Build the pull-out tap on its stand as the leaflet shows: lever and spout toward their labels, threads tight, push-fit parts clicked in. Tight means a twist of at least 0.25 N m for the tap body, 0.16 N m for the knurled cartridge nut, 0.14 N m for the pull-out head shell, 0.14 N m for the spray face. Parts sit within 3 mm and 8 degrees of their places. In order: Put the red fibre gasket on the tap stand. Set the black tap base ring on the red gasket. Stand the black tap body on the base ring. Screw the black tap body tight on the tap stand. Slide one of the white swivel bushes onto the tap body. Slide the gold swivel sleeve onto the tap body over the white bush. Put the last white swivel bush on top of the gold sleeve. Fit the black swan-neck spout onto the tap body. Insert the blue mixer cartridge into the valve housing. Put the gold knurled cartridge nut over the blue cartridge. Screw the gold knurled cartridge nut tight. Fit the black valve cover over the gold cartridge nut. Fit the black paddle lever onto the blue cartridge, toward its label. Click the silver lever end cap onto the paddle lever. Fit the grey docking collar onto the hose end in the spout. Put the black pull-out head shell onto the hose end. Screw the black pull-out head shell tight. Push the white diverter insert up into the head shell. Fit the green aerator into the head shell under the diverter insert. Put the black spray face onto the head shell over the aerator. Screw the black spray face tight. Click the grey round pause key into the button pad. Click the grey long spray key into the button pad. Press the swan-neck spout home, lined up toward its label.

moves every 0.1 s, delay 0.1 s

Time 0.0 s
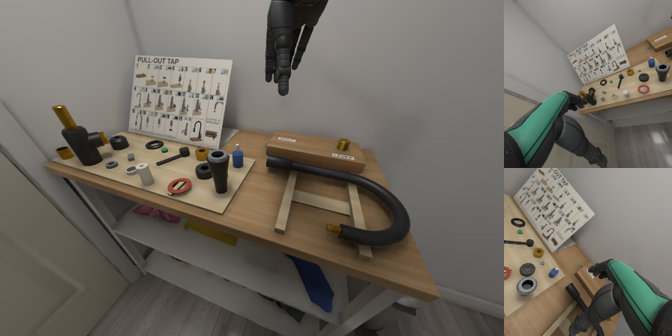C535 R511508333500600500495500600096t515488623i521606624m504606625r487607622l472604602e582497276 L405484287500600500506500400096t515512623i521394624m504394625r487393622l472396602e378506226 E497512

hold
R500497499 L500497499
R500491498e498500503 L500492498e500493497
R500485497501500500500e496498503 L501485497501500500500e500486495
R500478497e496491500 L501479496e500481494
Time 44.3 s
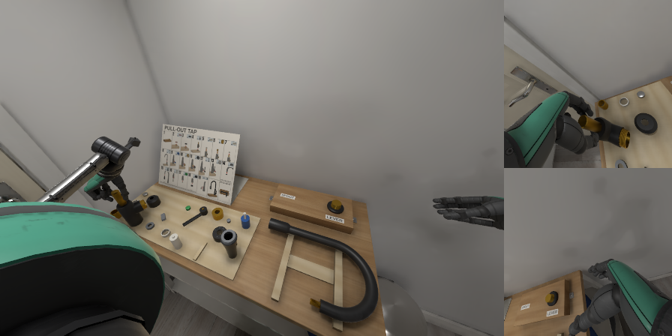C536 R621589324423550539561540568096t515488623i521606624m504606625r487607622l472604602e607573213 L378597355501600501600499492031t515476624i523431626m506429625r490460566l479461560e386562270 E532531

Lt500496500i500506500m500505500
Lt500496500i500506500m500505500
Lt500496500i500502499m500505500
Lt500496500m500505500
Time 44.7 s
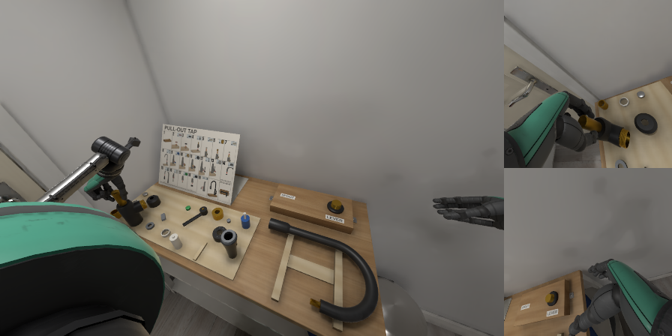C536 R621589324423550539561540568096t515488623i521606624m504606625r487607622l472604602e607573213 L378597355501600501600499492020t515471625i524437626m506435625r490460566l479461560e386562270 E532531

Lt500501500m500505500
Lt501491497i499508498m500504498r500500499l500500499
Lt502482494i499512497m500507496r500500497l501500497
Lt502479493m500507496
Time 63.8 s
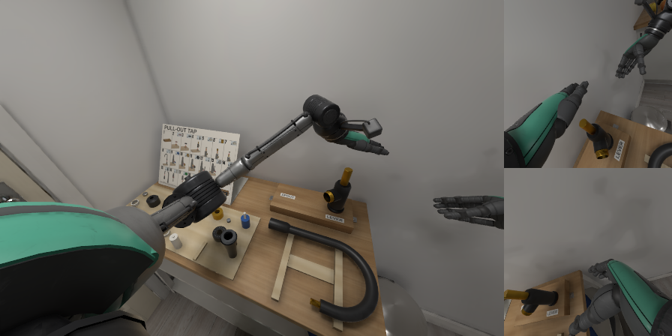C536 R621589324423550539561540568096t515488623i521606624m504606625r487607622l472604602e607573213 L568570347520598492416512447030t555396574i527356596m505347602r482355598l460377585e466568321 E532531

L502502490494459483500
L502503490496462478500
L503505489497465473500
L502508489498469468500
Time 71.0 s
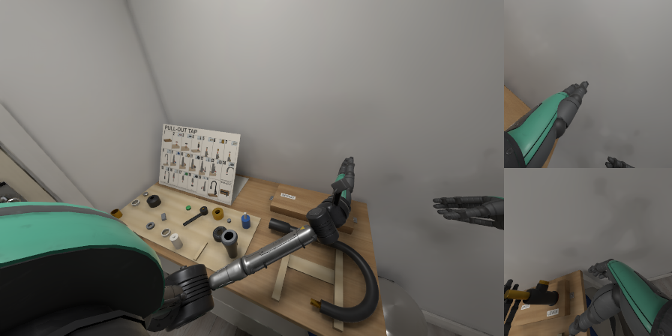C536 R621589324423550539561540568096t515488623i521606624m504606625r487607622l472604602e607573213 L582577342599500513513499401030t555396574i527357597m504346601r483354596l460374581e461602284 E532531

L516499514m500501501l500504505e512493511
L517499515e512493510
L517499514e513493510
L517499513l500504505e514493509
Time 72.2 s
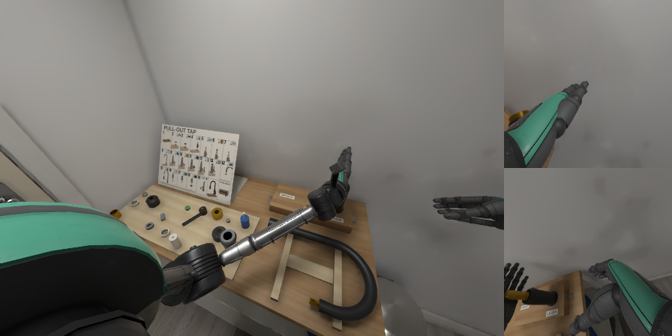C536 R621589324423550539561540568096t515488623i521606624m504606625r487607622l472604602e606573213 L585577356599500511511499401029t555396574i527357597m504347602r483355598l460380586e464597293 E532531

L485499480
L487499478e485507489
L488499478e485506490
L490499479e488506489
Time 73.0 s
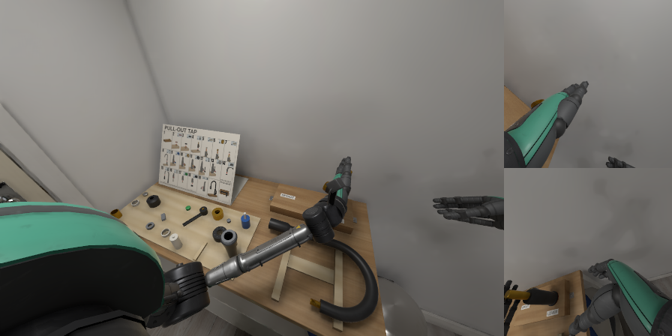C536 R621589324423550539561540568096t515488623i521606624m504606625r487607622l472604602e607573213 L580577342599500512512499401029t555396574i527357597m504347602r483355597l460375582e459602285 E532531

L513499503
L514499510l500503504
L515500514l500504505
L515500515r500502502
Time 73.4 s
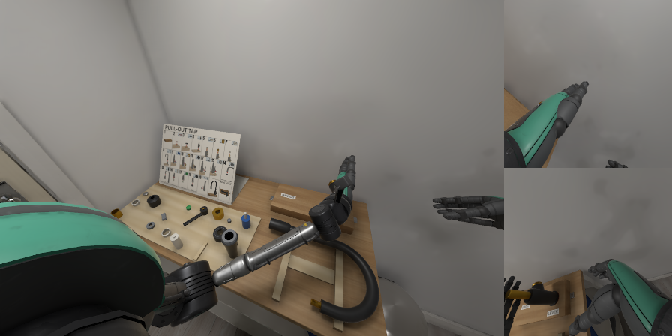C536 R621589324423550539561540568096t515488623i521606624m504606625r487607622l472604602e607573213 L584577346599501513513499401030t555396574i527357597m505346602r482354596l460374581e464601287 E532531

L515500515r500502502l501505506e512493512
L516499514r500502502e512492512
L516499514l500504505e513492510
L516499513l500504505e513493507
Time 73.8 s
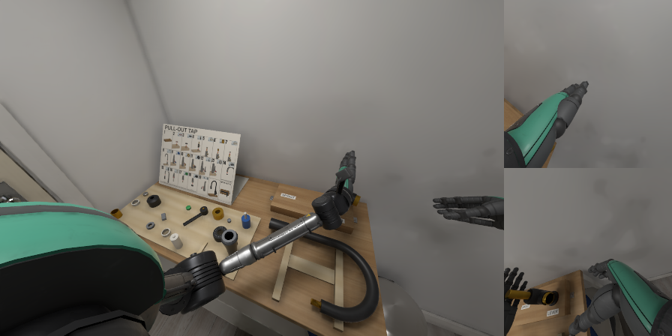C536 R622589324423551539561540568096t515488623i521606624m504606625r487607622l472604602e608573213 L587577353599501513513499401029t555396574i527357597m505347602r483356598l460377584e468598291 E532531

L510499510e508495506
L503499507l501503504
L497499506r500499499
L493499505
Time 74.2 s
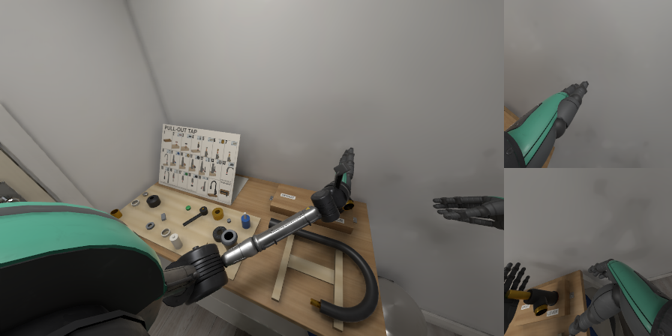C536 R621589324423550539561540568096t515488623i521606624m504606625r487607622l472604602e607573213 L587577356599501512512499401029t555396574i527357597m505347602r483356598l460380588e468597293 E532531

L494499503l500500499
Ll500498497
Ll499497496
hold
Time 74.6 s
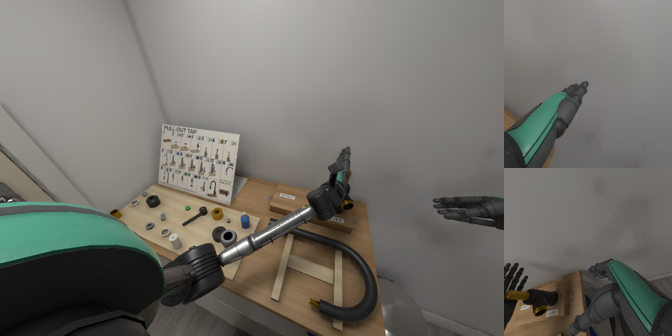C536 R621589324423550539561540568096t515488623i521606624m504606625r487607622l472604602e607573213 L585577357599499511511499401029t555396574i527357597m505347602r482355598l460379586e466597293 E532531

hold
hold
L493498499
L486497496
L481496494
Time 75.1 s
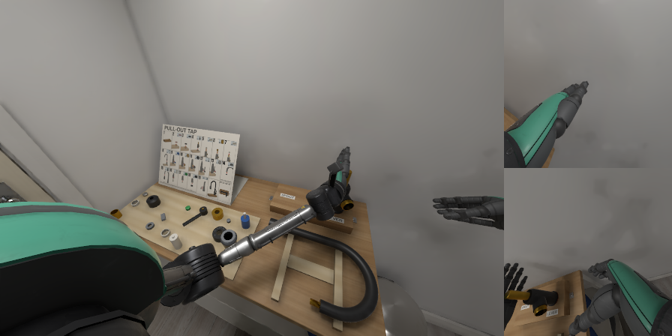C536 R621590324423550539561540568096t515488623i521606624m504606625r487607622l472604602e607573213 L584577357599499511511499401029t555396574i527357597m505347602r482355598l460378585e462597293 E532531

L479495494
L476495494e475501501
L474494493e473500501
L475494491e473500500
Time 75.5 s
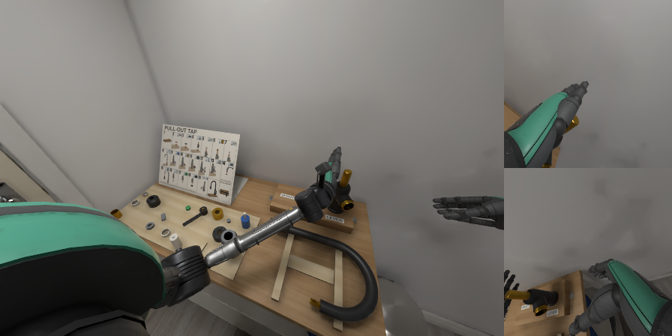C536 R621589324423550539561540568096t515488623i521606624m504606625r487607622l472604602e607573213 L574575354599500511511499401029t555396574i527357597m504347602r482355598l460378585e453598293 E532531

L476494492
L479495493
L482496495
L490497497
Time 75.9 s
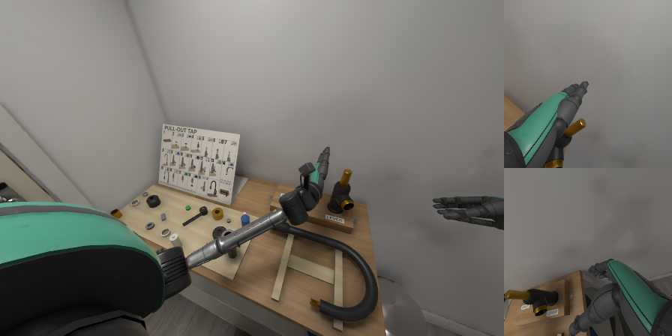C536 R621589324423550539561540568096t515488623i521606624m504606625r487607622l472604602e607573213 L566573351599499511511499401029t555396574i527357597m504347602r482355598l460378585e445598293 E532531

hold
L500499500
hold
hold
Lt511508504i500505505m500502502r500501502
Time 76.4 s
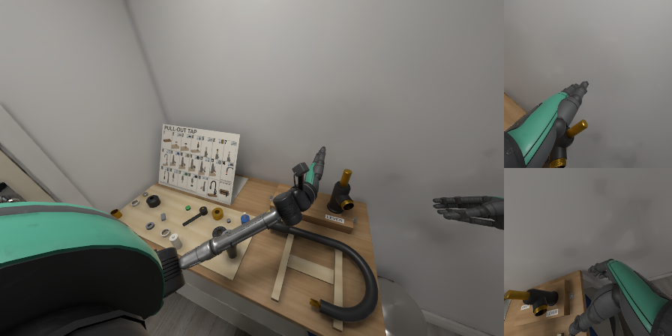C536 R621589324423550539561540568096t515488623i521606624m504606625r487607622l472604602e607573213 L563572351599499511511499401029t555396574i527357597m504347602r482355598l460378585e442598292 E532531

Lt523533520i499515515m501513511r500520515l501507507
Lt513562538i498524520m501529519r504572519l506539519
Lt478584544i498530520m502535518r507597484l515574502
Lt441583529i498523513m501531511r506572453l517570469
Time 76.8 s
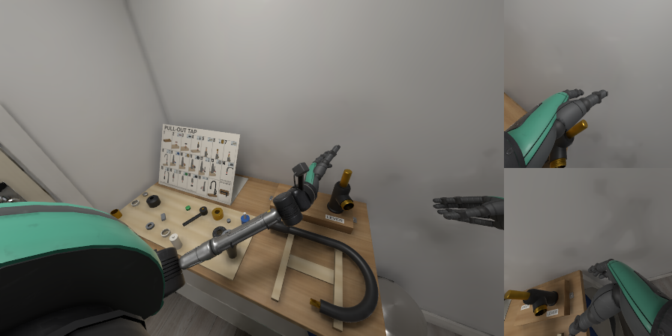C536 R621589324423550539561540568096t515488623i521606624m504606625r487607622l472604602e607573213 L563572351599499511511499401054t576442604i525376615m505369618r485409620l466405602e442598292 E532531

Lt447555510r503529453l505539458
Lt469527498m500508501l505508475
Lt489509497l503500491
L500500499501499500500t496497500i500503501m500504500r501500498l502500496
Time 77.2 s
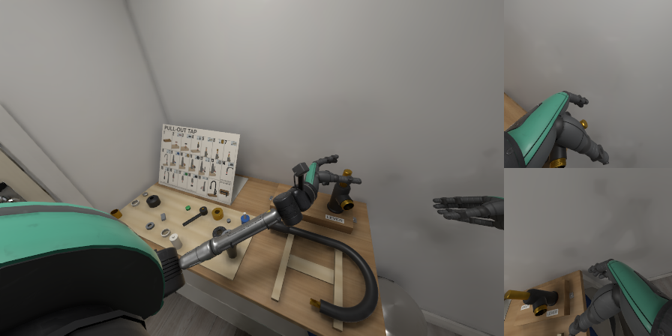C536 R621589324423550539561540568096t515488623i521606624m504606625r487607622l472604602e607573213 L563572351599499511511499401096t518510624i523395625m506393625r490460568l477461563e442598292 E532531

L498502496506497503500t498489501i500508501m500509500
L497504493511495507500t499485501i500512500m500512500r500500499
L499506491517492511500t499487500m500512500e502505490
L502507490520490514500t500496500i500504498m500512500
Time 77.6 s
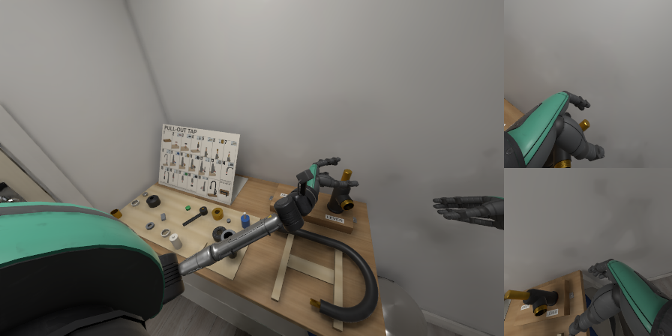C536 R621589324423550539561540568096t515488623i521606624m504606625r487607622l472604602e607573213 L562574349599504516516510402077t515498625i523407627m506404625r490460566l478461559e443599290 E532531

L504510488523489519500t500496500i501502499m500505500
L505511487524488524500i500505500m500505500
L507511486524489528500t500499500i500501500m500501500e509500503
L508511485523490532500t500489499i500505500m500506499r500500499e510497509
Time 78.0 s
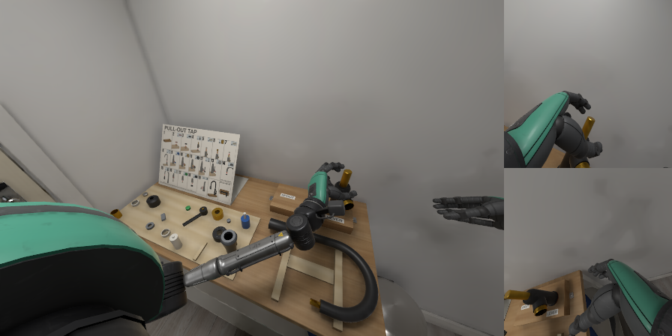C536 R621590324423550539561540568096t515488623i521606624m504606625r487607622l472604602e607573213 L564579345590525537522547415065t515493625i524412625m506413625r490460566l478461559e446601286 E532531

L508511486521492536500t500499500i500503500m500501500r500500501e511496512
L508510487519494538500t500490499i500507500m500506499r500500499e513495513
L508509489517496539500t500504500i500501500m500499500r500500501e515493515
L509509491515498540500i500499500e517491516
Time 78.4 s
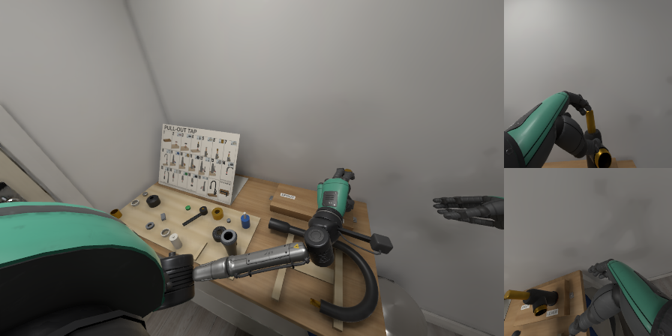C536 R621589324423550539561540568096t515488623i521606624m504606625r487607622l472604602e607573213 L566585339560554559492577437053t515485624i524417625m506418624r490460566l478461559e452599292 E532531

L509510493514501541500m500497501e518489517
L509511494513504542500t500503500e519487518
L509511496511507542500e518485520
L509510497510509541500e519483520
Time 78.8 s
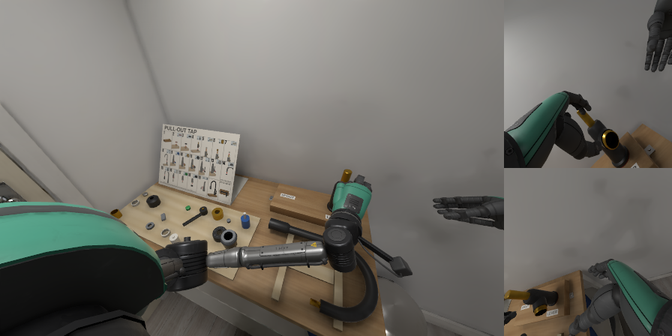C536 R621589324423550539561540568096t515488623i521606624m504606625r487607622l472604602e607573213 L569590337529567568451571450061t515491624i524415625m506415625r490460567l478461559e457595298 E532531

L508509498508512540500e517482520
L507508498507514538500e515481520
L506507499505516533500
L505507500503516528500
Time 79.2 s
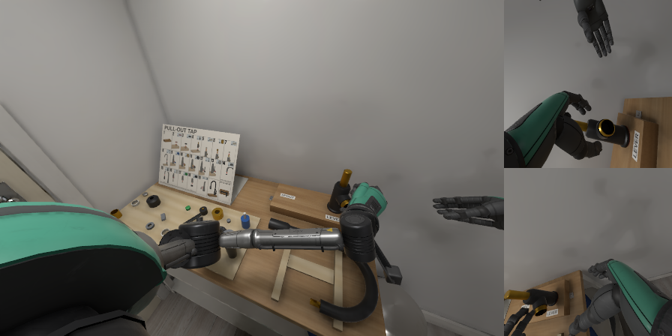C536 R621589324423550539561540568096t515488623i521606624m504606625r487607622l472604602e607573213 L571594337501568574409532472062t515492624i524415625m506415625r490460567l478461559e466586308 E532531

L504507502502515524500
L503507503502513519500
L502507506502510513500
L501508508501507509500
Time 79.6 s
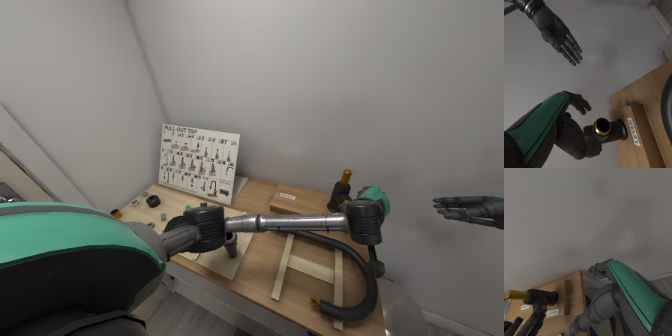C536 R621589324423550539561540568096t515488623i521606624m504606625r487607622l472604602e607573213 L572596338496565576401507489062t515492624i524415625m506415625r490460567l478461559e468582311 E532531

L500505506500504505500
hold
hold
hold
L500504504
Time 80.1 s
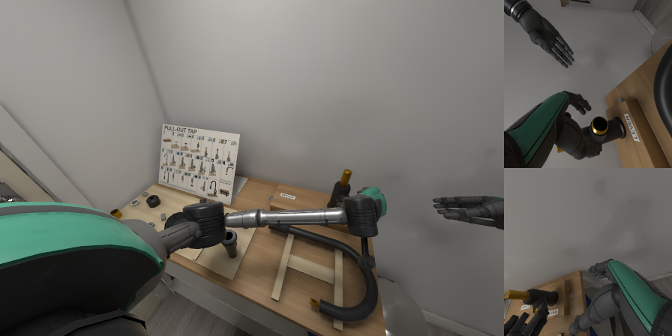C536 R621589324423550539561540568096t515488623i521606624m504606625r487607622l472604602e607573213 L573598340496565576400500494062t515492624i524415625m506415625r490460567l478461559e468580313 E532531

L500509509
L500511512
L500511513
L500510512500499499500
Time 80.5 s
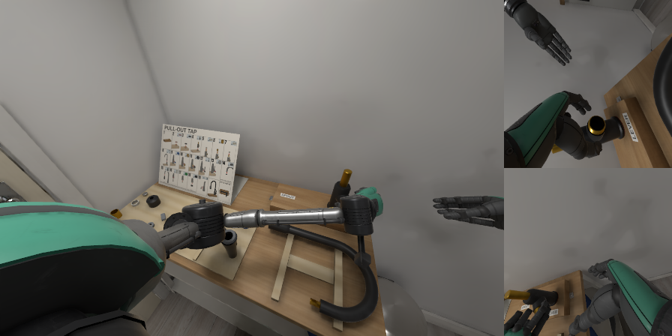C536 R621589324423550539561540568096t515488623i521606624m504606625r487607622l472604602e607573213 L573601343496565576400500494062t515492624i524415625m506415625r490460567l478461559e467580313 E532531

L499508509
L499504505
hold
hold
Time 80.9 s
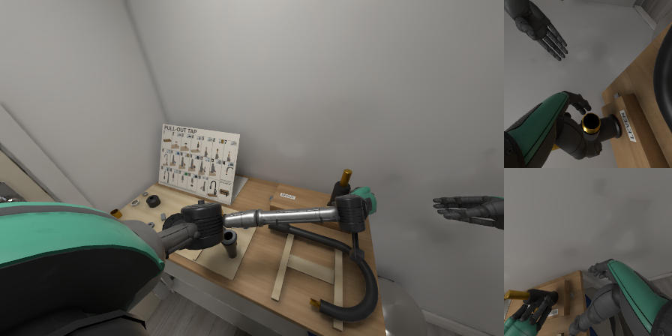C536 R621589324423550539561540568096t515488623i521606624m504606625r487607622l472604602e607573213 L573604347495565576400501493062t515492624i524415625m506415625r490460567l478461559e466580313 E532531

hold
Lt500494500i500505500m500505500
hold
Lt500495500i500505500m500505500
Lt500496500i500505500m500505500
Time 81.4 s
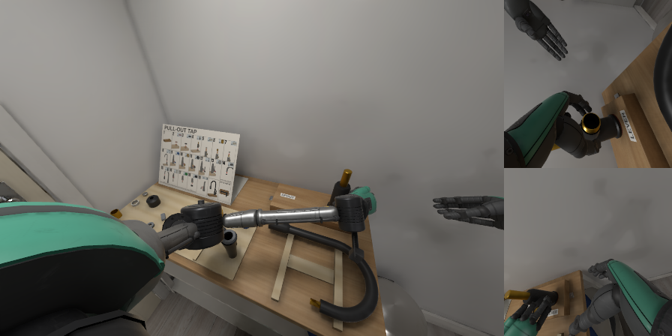C536 R621589324423550539561540568096t515488623i521606624m504606625r487607622l472604602e607573213 L573604347496565576400501493051t515486624i524420625m506420626r490460567l478461559e466580313 E532531

Lt500496500i500505500m500505500
Lt500496500i500505500m500505500
Lt500496500i500505500m500505500
Lt500496500i500505500m500505500
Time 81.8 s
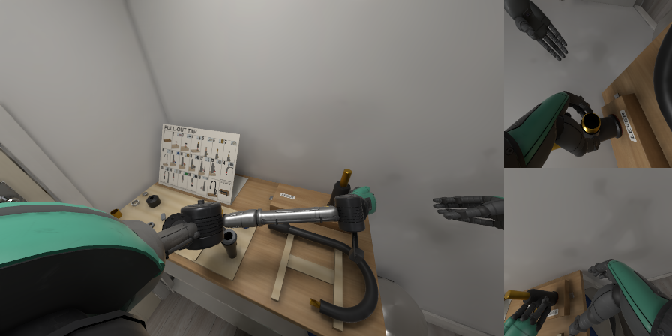C536 R621589324423550539561540568096t515488623i521606624m504606625r487607622l472604602e607573213 L573604347496565576400501493042t515482624i524426625m506425626r490460567l478461559e466580313 E532531

Lt500496500i501500500m500501500
Lt500493499i500504499m500504498r500500499
Lt502475494i499512497m500513496r500500497l501499498
Lt504460485i497521494m499521492
Lt505456481i497523493m499523491r500500497l501499497
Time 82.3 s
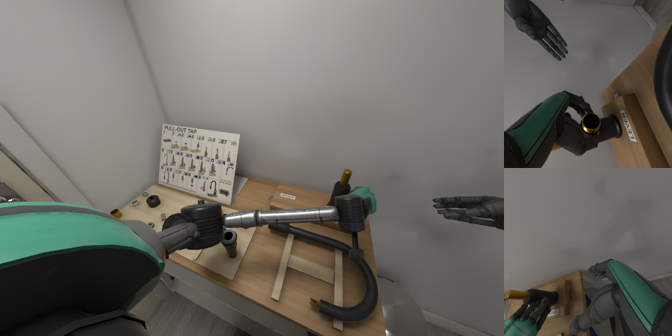C536 R621589324423550539561540568096t515488623i521606624m504606625r487607622l472604602e607573213 L573604347496565576400501493036t515479624i524428625m506428625r490460565l479461558e466580313 E532531

Lt505455480i497524492m499524490r500500497
Lr500500497l500500498
Lm500525490r500500497l500500498
Lr500500497l500500498
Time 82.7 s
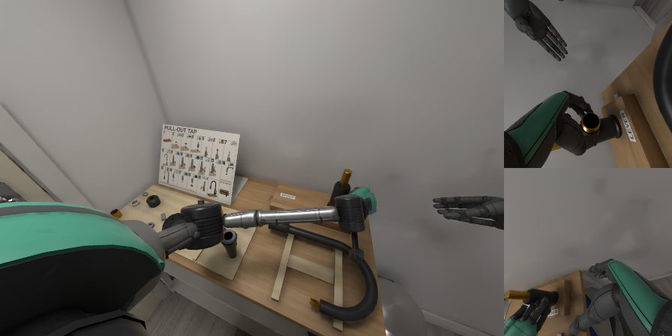C536 R621589324423550539561540568096t515488623i521606624m504606625r487607622l472604602e607573213 L573604347496565576400501493033t514477624i524429625m504428625r490460561l479460555e466580313 E532531

hold
L499500500500502500500t507457480m501525489r500499497l500499498
L497500500500506500500
L494500501500511500500
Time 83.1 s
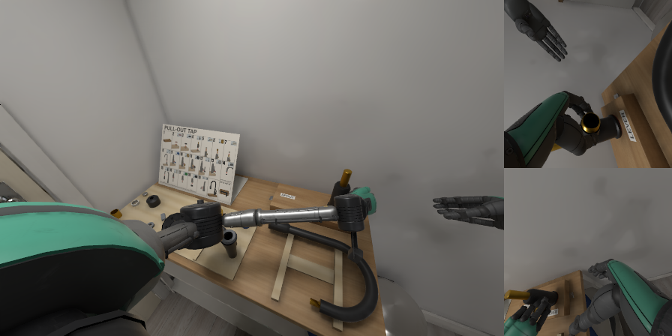C536 R621589324423550539561540568096t515488623i521606624m504606625r487607622l472604602e607573213 L572604347497565576400501495033t514477624i524429625m504428626r490459558l478460553e466580313 E532531

L492500501500514499500i496524492r500499499l500499499
L491500501500516499500
L491500501500516500500
L491500502500516500500t504458481i498525492m501526489r499499499
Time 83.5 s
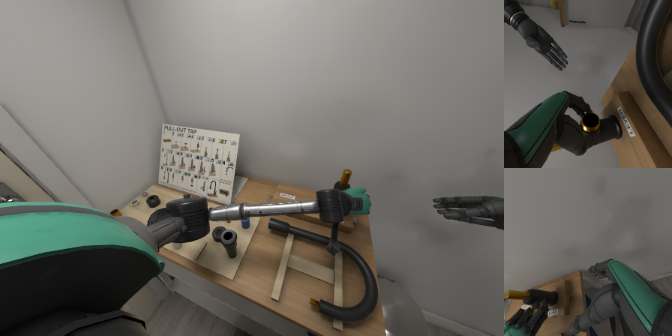C536 R621589324423550539561540568096t515488623i521606624m504606625r487607622l472604602e607573213 L570604347513565575401501516033t516476624i523428625m504427626r490459557l478458551e457578316 E532531

L491500502500516500500
L491500503500516500500
L491501503500517500500
L491501503499516500500
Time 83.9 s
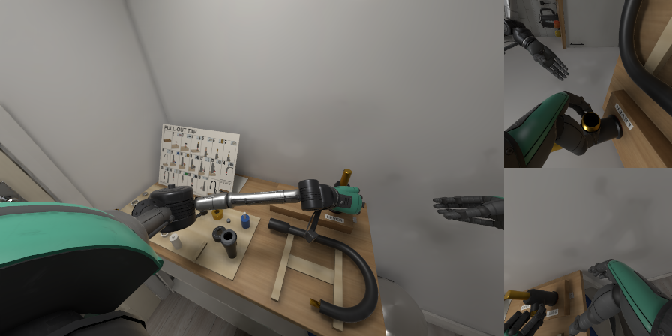C536 R621589324423550539561540568096t515488623i521606624m504606625r487607622l472604602e607573213 L568604347529564571407501537033t516476624i525428625m505427626r489458556l478458551e449573320 E532531

L492501503499513500500
L494501503499509500500
L496501502500505500500
Lt501460482i496527491m500527488r500499500
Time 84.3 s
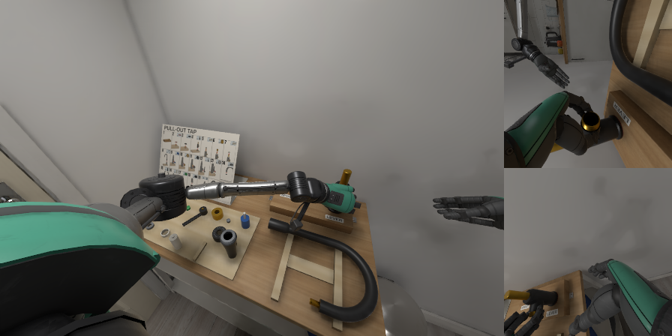C536 R621589324423550539561540568096t515488623i521606624m504606625r487607622l472604602e606573213 L566604348540565565414501551033t518475623i525427626m505427626r489458556l478458551e444566323 E532531

hold
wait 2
L496500501500502500500
hold
L496500501500502500500
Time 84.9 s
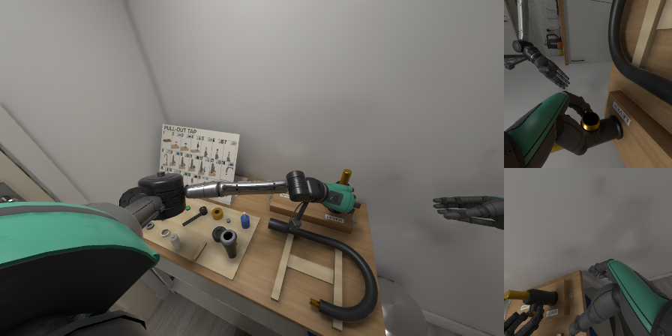C536 R621589324423550539561540568096t515488623i521606624m504606625r487607622l472604602e606573213 L566604348541564565415501553033t518475623i524427626m505427626r490457556l478458551e443566323 E532531

Lt499460483
hold
hold
L498500501
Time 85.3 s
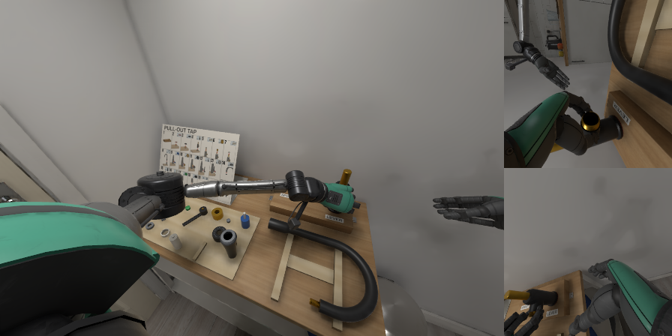C536 R621589324423550539561540568096t515488623i521606624m504606625r487607622l472604602e606573213 L566604348541564564415501553033t517475623i524427626m505427626r490457556l478458551e443565323 E532531

L499500500
hold
L500499500
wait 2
Lt498469488i498521494m500521491
Lt499489498i499507499m500508498
L499499499t500501500i500499500m500499500
Lt500501500m500499500
Lt500501500i500499500m500499500
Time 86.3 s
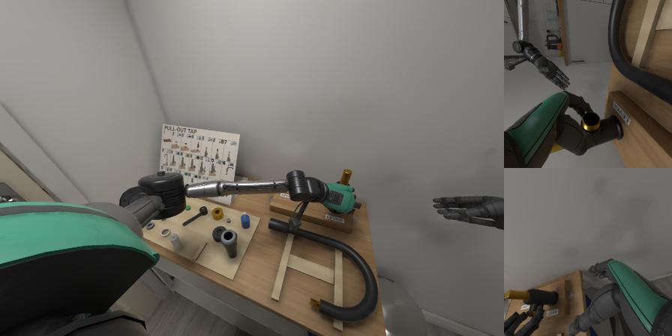C536 R621589324423550539561540568096t515488623i521606624m504606625r487607622l472604602e607573213 L567604348541564565415501553036t517477624i524426626m505426627r490457556l478458551e444565323 E532531

Lt500502500i500499500m500498500
L500500500500500500500t499507500i499495500m500495499r500501501l500501501
Lt498512500i499489499m501491498r500502504l500500503
Lt498512500i500489499m501491499r500501503l501502505
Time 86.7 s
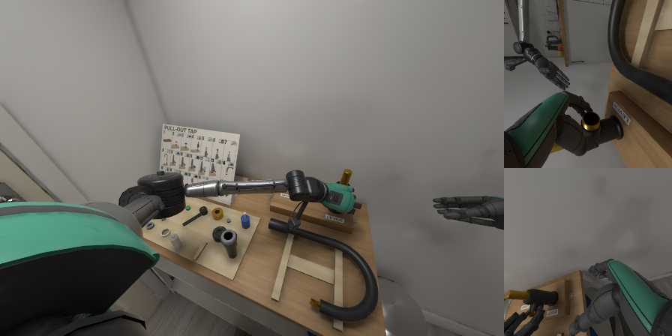C536 R621589324423550539561540568096t515488623i521606624m504606625r487607622l472604602e607573213 L567604348541564564415501553046t517482624i523421626m505421626r490458557l478459552e444565323 E532531

Li500495500m501495500r500501506l501501503
Ll501502503
Li500502500r500501505l501501503
Lt500500501r500500502
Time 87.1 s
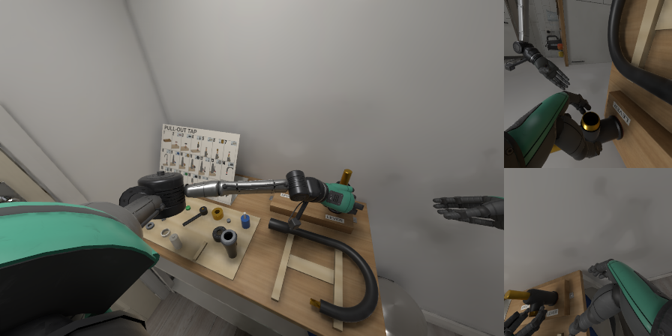C536 R621589324423550539561540568096t515488623i521606624m504606625r487607622l472604602e607573213 L567604348541564564415501553063t515492624i523414626m506414626r490460563l479461557e444565323 E532531

Lr500500502l500500502
L499498498e499496501
L496494495
L494490491
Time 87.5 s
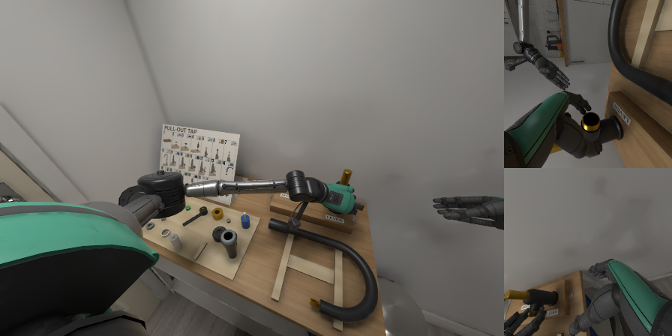C536 R621590324423550539561540568096t515488623i521606624m504606625r487607622l472604602e607573213 L566604348542564564415501553062t515492625i523415625m507414626r490460566l478461559e444565323 E532531

L492488488
L491487487
L492487488
L494490490
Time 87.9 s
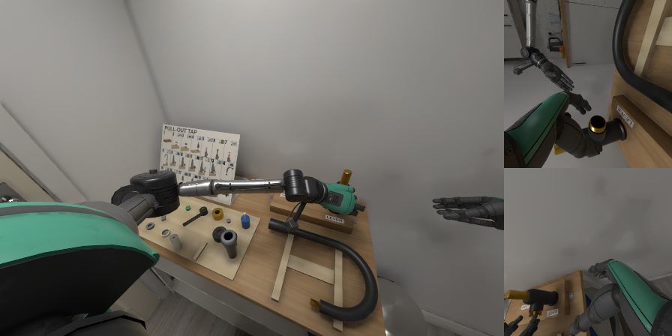C536 R621590324423550539561540568096t515488623i521606624m504606625r487607622l472604602e607573213 L563598342542564564415501553062t515492625i523415625m507414626r490460566l478461559e439563323 E532531

L497494494
hold
hold
hold
Le500506498
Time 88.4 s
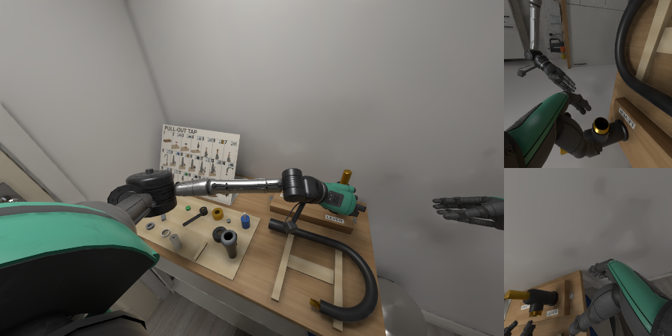C536 R621590324423550539561540568096t515488623i521606624m504606625r487607622l472604602e607573213 L562597341541564564415501553062t515492625i523415625m507414626r490460566l478461559e438563323 E532531

Le500517493
Le501526487
L500499499e503529484
Le505530482
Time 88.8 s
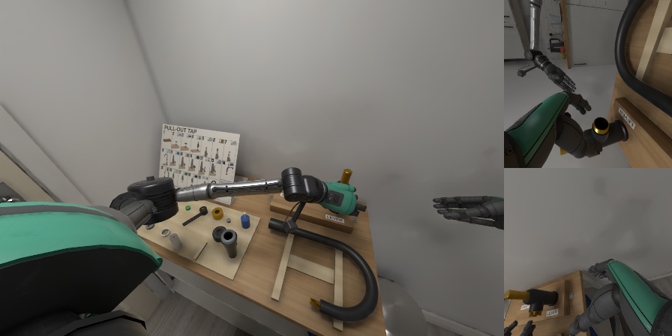C536 R621589324423550539561540568096t515488623i521606624m504606625r487607622l472604602e607573213 L562597341542564564416501554062t515492625i523415625m507414626r490460566l478461559e439569320 E532531

Le507531480
Le509530478
Le511529476
L500500501e509521482
